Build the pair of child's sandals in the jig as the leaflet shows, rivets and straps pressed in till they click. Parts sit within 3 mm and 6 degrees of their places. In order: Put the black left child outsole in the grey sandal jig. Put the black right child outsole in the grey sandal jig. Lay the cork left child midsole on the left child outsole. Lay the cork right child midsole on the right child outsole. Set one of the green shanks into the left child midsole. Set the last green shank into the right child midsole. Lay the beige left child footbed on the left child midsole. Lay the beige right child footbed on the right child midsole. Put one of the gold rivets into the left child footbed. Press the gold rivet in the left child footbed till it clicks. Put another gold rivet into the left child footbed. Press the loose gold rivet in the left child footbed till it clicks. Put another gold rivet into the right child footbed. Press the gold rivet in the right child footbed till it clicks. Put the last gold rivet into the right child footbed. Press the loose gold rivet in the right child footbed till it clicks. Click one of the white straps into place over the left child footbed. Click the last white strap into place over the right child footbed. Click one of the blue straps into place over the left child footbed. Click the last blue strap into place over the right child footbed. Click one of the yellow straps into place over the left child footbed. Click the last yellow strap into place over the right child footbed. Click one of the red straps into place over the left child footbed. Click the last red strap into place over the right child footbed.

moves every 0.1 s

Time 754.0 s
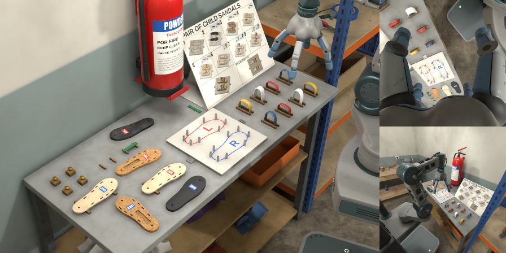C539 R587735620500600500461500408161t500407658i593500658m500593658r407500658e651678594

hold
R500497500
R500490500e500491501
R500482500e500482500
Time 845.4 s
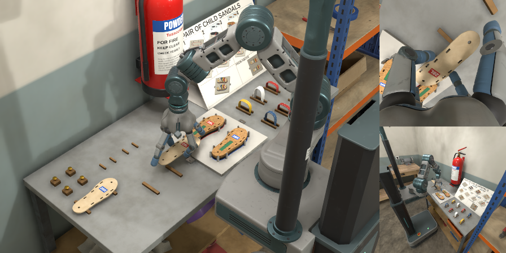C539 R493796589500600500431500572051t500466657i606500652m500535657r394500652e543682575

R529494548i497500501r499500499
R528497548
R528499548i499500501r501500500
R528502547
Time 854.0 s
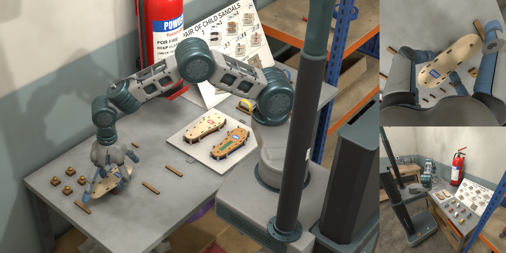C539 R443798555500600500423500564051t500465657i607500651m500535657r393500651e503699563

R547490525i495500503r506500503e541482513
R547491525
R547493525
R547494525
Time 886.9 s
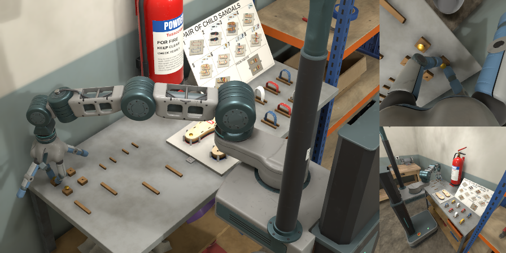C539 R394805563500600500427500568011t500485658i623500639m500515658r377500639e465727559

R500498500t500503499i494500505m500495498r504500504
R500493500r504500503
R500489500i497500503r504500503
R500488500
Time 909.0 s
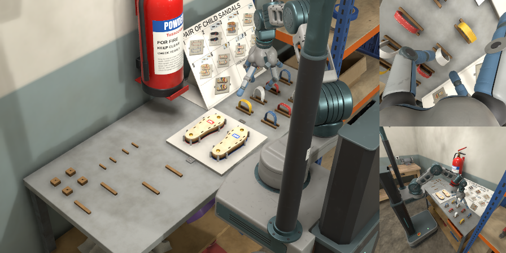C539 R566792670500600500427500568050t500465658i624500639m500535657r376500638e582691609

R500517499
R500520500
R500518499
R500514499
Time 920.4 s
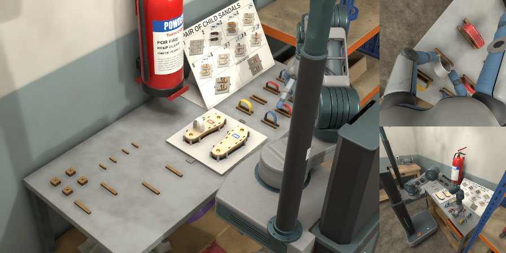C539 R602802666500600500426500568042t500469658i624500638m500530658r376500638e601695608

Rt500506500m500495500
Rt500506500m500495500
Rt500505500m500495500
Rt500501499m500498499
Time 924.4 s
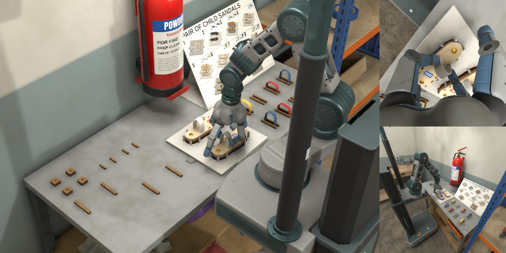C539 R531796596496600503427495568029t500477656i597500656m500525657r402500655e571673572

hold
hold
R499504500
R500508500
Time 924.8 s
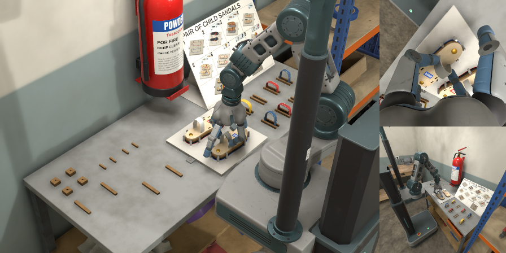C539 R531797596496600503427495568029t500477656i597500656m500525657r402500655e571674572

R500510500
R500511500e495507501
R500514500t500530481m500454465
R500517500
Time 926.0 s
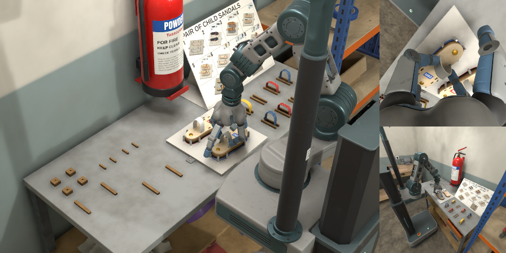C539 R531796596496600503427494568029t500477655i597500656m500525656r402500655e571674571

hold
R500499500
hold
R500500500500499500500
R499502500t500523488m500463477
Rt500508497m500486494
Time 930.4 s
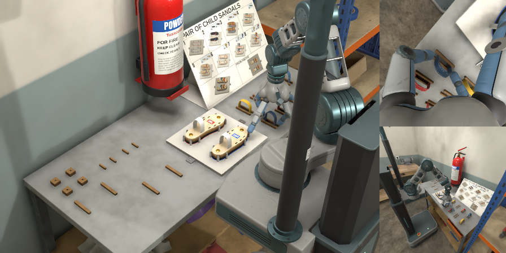C539 R573804635500600500427500568056t500463657i624500638m500538657r376500638e587682592

hold
Rt500504500
Rt500504500m500495500
Rt500504500m500495500
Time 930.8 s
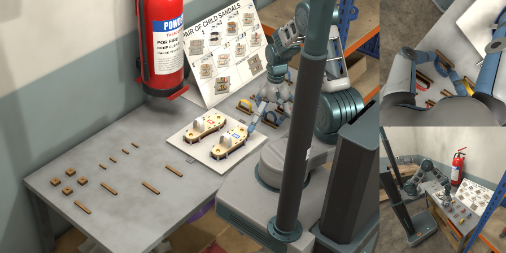C539 R573804635500600500427500568046t500467657i624500638m500533657r376500638e587682592

Rt500504500m500495500
Rt500504500m500495500
Rt500505498m500491497
Rt500518492i497500502m500472486r504500503
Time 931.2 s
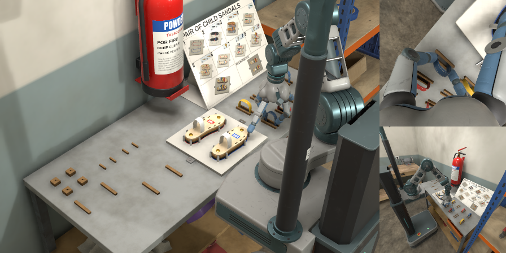C539 R573804635500600500427500568039t500471657i624500638m500529658r376500638e587682592

Rt500529483i494500505m500457470r506500505
R500498500t500531481i493500506m500453465r507500505
R500491500t500531482i493500505m500453465r507500505
R498484500i493500505r507500505
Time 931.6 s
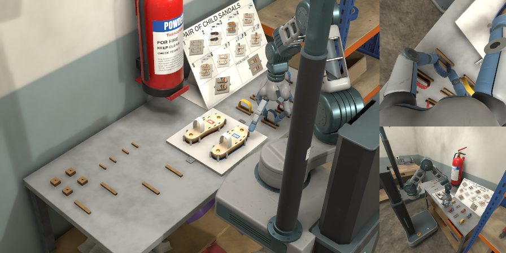C539 R573802635500600500427500568036t500473655i617500644m500528657r383500644e588681591

R491480498i493500505r506500504
R481480496i493500505r506500504
R468483493i493500505r506500504
R457486491i493500504e483497493
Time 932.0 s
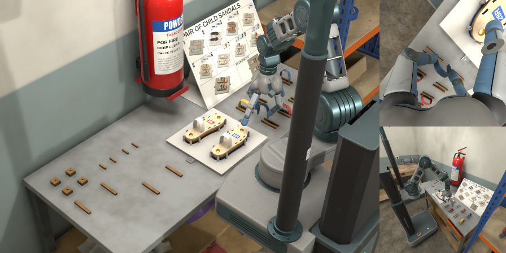C539 R565794633500600500427500568036t500473655i609500650m500528657r390500648e585677587

R451489490i493500504m500452464r505500503e479499496
R450491490i493500504r505500503e479501498
R449493490i493500503e478501499
R450495489r504500503
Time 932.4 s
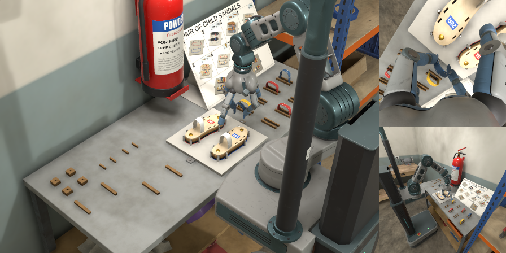C539 R541790628501600500427501568036t500473655i600500655m500528657r396500652e576677585

R450498490
R450500490i499500501r504500503
R452502490t500529483r505500503
R457503491
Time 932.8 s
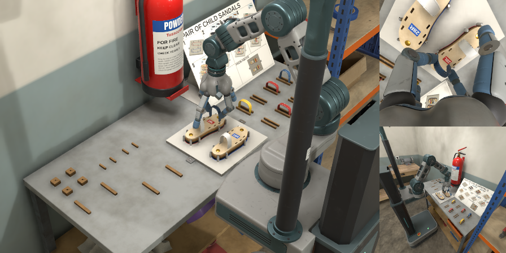C539 R520790624501600500427501568036t500473655i598500656m500528657r401500655e564679587

R471507494
R485510497
R494507499
hold
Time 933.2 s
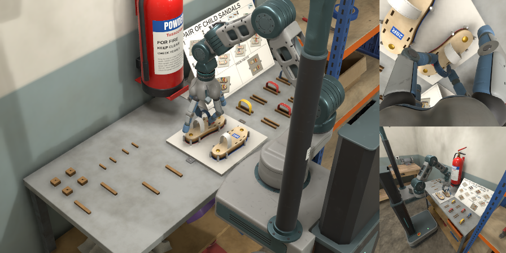C539 R514793623501600500427501568036t500473655i598500656m500528657r402500656e557681589

hold
hold
R502504500501500502500
R502508500502500503500
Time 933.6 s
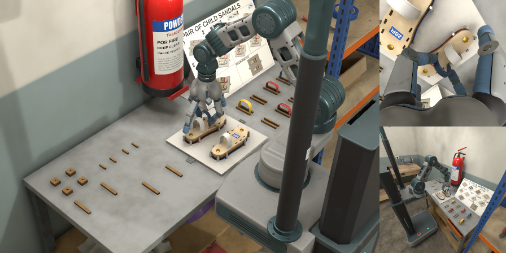C539 R514794623499600501427499568036t500473655i598500656m500528657r402500656e558681589

R501509500502500503500
R500508500
R500505500
hold
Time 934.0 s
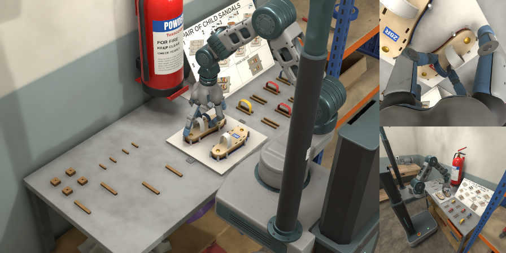C539 R514797623497600502427496568036t500473655i598500656m500528657r402500656e558682589

hold
R500504500
R500508500
R500510500
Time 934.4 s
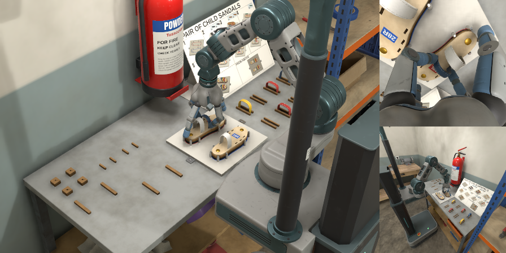C539 R514798623497600502427496568036t500473655i598500656m500528657r402500656e557683590

R500510500
R500514500
R500517500t500531483m500453466
hold
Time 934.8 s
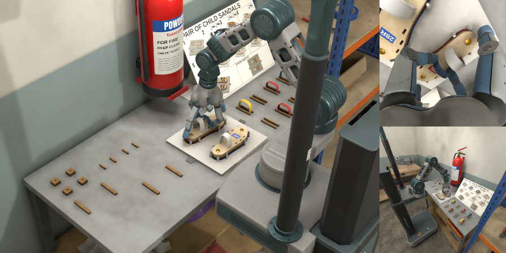C539 R514799623496600503427495568036t500472654i598500656m500527656r402500656e556683590

R501514500
R501509500
R501502500
R501498500
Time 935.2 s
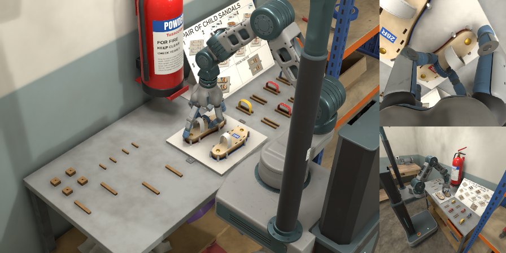C539 R514799623497600502427496568036t500472655i598500656m500527657r402500656e557683590

R501495500
R501495500
hold
hold
R500499500
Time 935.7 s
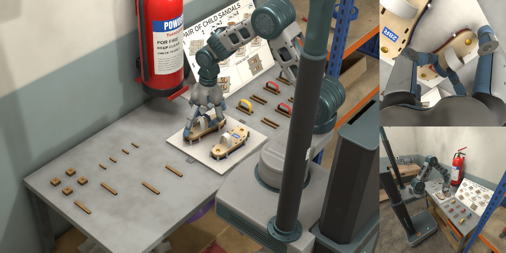C539 R514797623497600502427496568036t500473655i598500656m500527657r402500656e557682590

hold
R500501499500500499500
R499502499t500524488m500462477
R499502499t500508497m500486494
Rt500499500m500501500
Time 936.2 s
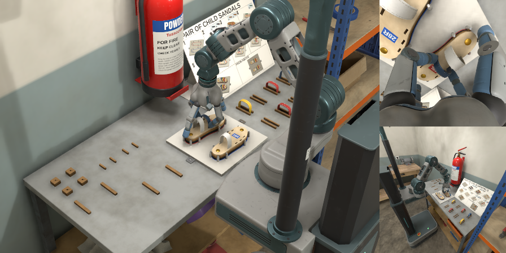C539 R514798623498600502427497568037t500472655i598500656m500528657r402500656e556682590

Rt500497500m500503500
Rt500496500m500503500
hold
Rt500499500
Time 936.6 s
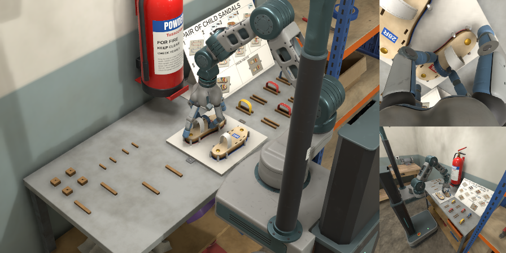C539 R514798623498600502427497568044t500469655i598500656m500531657r402500656e556682590

Rt500499501i512500493m500503500r488500493
R500498500t500496501i515500491m500505500r482500489
R500490500t500495502i517500489m500505500r480500487
R501482501t500496501i516500489r486500490e508495494
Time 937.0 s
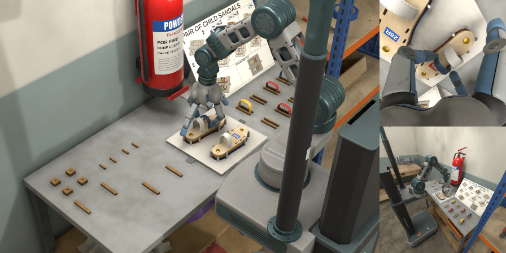C539 R514795623498600502427497568053t500464657i613500647m500536657r385500645e557682589

R503479503i512500491r490500492e511494494
R507480506t500499500i508500493e511495496
R515484515r496500496
R524486525500500499500i502500498
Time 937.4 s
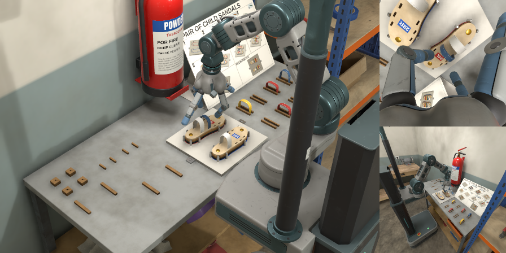C539 R519787628498600502427497568056t500463657i623500639m500537657r377500639e563679587

R533489532
R537490536i501500499r499500499
R539491538
R539492538
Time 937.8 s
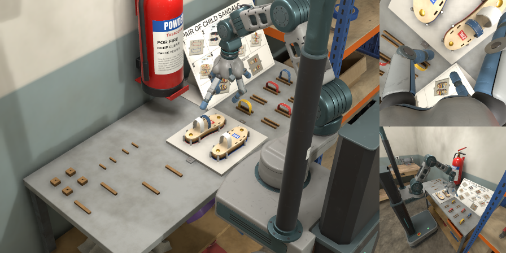C539 R535783643498600502427497568056t500463657i624500638m500537657r376500638e570678592

R538494538500500499500e515509515
R539495538
R540496539
R539497539
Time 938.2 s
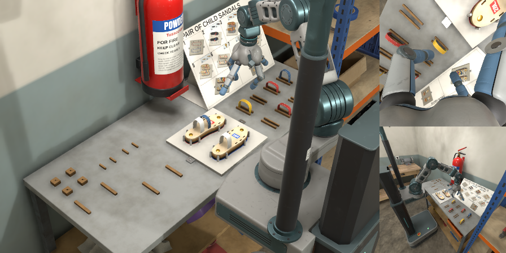C539 R552781659499600501427498568056t500463657i624500638m500537657r376500638e577682598

R538499538500500499500
R538500538
R539502539500501499500
R539503538e513521524
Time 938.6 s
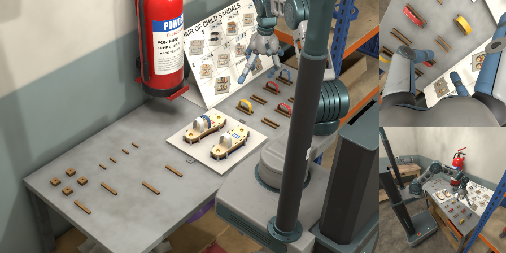C539 R569781676500600500427500568056t500463657i624500638m500537657r376500638e582688609

R539504538
R539505538
R538506539500500499500
R537508537
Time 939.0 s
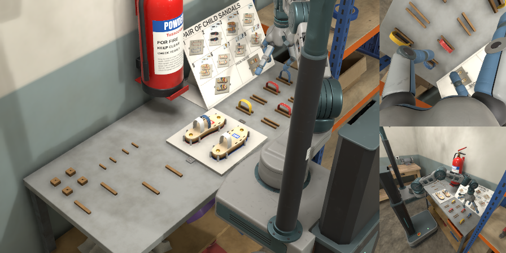C539 R586783692500600499427500568056t500463657i624500638m500537657r376500638e588699621

R533512533
R527516527
R515520516
R505520506
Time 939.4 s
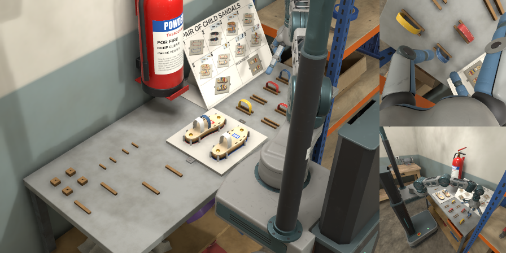C539 R596789701500600499427501568056t500463657i624500638m500537657r376500638e590712630

R500512501
R499505500
hold
hold
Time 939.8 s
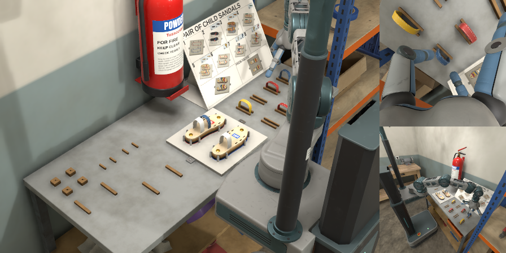C539 R596793701500600500427500568056t500463657i624500638m500537657r376500638e590714631

R499508500e501506500
R499517500e501509500
R500520499e502510500
R500518499e501508502
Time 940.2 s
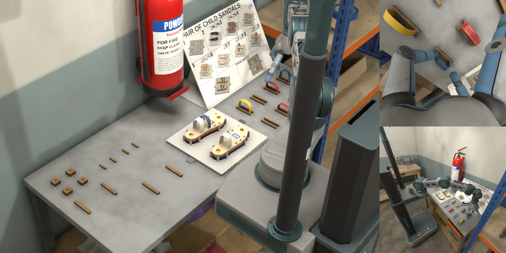C539 R595799701500600500427500568056t500463657i624500638m500537657r376500638e590717631

R500515499e500506501
R500512500
R500507500
hold
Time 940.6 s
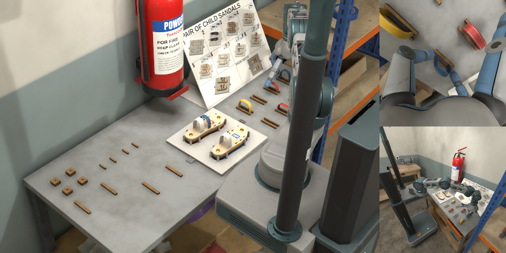C539 R596804701500600500427500568056t500463657i624500638m500537657r376500638e590719632

hold
Rt500504500m500495500
hold
Rt500504500m500495500
Rt500504500m500495500
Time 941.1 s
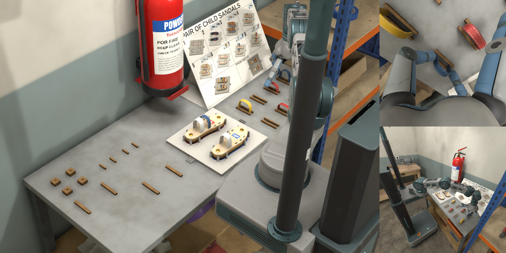C539 R596804701500600500427500568047t500467657i624500638m500532657r376500638e590719632

Rt500504500m500495500
Rt500504500m500495500
Rt500504500m500495500
Rt500506498m500490496r501500501
Rt500519491i497500503m500471485r504500504
Rt500530482i494500505m500456469r506500505
